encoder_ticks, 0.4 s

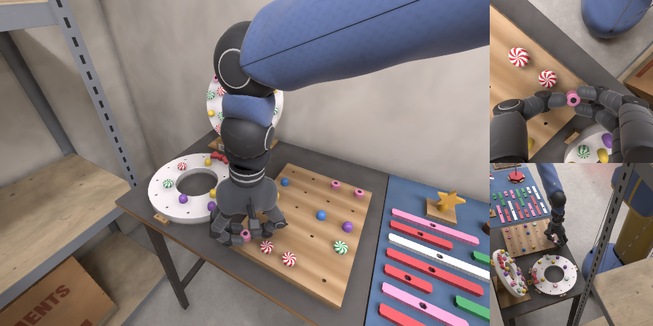R joints 95 20 -116 112 -66 -5 60, 631 -11 825, 1 1 -100, -50 86 0, 11, tips 0 -18 157, 15 17 159, -15 16 159. Torso joints 728. Base. Camera 366 -138 1263, 70 34 -62, 43 -90 -1
3125,2281,732,3325,1298,1986,2725,11,0,-18,157,15,17,159,-15,16,159,728,0,0,2048

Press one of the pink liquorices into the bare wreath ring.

3139,2284,739,3336,1290,1998,2733,0,0,-5,151,15,5,154,-15,5,154,728,0,0,2048
